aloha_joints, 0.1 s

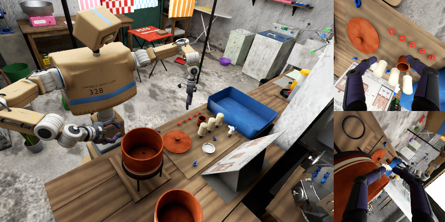R joints 109 44 -111 101 -23 44 38, 389 -82 266, -16 83 -53, -64 32 70, 15, tips 0 -16 146, 0 15 146. L joints 141 76 -133 114 -74 12 69, 363 432 176, 23 -16 -96, -49 83 -26, 68, tips 0 47 146, 0 -38 147. Torso joints 490. Base. Camera 953 -304 907, -56 52 -65, 62 78 9
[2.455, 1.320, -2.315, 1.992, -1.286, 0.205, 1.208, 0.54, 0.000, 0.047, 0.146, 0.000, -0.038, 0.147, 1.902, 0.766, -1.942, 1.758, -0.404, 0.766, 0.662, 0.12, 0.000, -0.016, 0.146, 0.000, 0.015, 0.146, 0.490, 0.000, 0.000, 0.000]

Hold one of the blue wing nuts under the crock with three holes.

[2.307, 1.335, -2.276, 1.871, -1.252, 0.090, 1.245, 0.40, 0.000, 0.039, 0.146, 0.000, -0.026, 0.147, 1.709, 0.863, -1.949, 1.822, -0.149, 0.719, 0.313, 0.12, 0.000, -0.016, 0.146, 0.000, 0.015, 0.146, 0.490, 0.000, 0.000, 0.000]
